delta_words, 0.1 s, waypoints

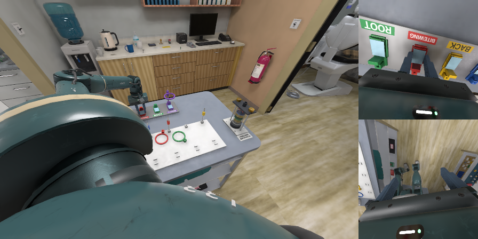R 388 186 -23, 0 100 0, 69 0 -72, 110. L -248 510 607, 0 100 0, -94 0 -33, 30. Base. Head 46 44. Camera 545, 0 69 72, 100 0 0

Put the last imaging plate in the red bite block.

R down 1 L down 1 tipnear 1 close 3 B500500500 E498500
